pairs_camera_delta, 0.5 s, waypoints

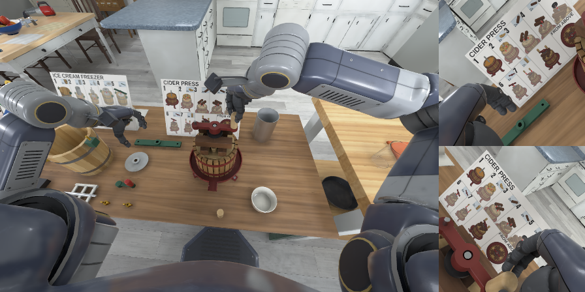R 49 -98 454, 0 58 82, -28 -78 56, 21, tips 15 28 124, 24 63 125, 6 65 125, -10 43 56, -22 42 51. L -287 -41 497, 0 58 81, -25 79 -56, 72, tips 15 -5 124, 24 -89 125, 6 -94 125, -10 -40 67, -21 -39 60. Base. Head 5 54. Camera 670, 0 -58 -81

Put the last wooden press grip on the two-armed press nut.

R: position x=+21 y=-8 z=-16 rotation rx=-0.1 ry=+0.0 rz=+0.0 grip=+16 thumb thumb_x=+0 thumb_y=-8 thumb_z=+0 index index_x=-1 index_y=+8 index_z=+0 middle middle_x=+0 middle_y=+8 middle_z=+0 ring ring_x=+0 ring_y=-2 ring_z=+5 little little_x=+0 little_y=-2 little_z=+5 | L: position x=+91 y=+6 z=-22 rotation rx=+0.0 ry=+12.0 rz=+17.1 grip=-26 thumb thumb_x=+0 thumb_y=-16 thumb_z=-1 index index_x=+0 index_y=+13 index_z=+0 middle middle_x=+0 middle_y=+13 middle_z=+0 ring ring_x=+0 ring_y=+0 ring_z=-2 little little_x=+0 little_y=+0 little_z=-2 | base forward=+0 left=+0 turn_left=+0.0 | head pan=-0.1 tilt=+0.0
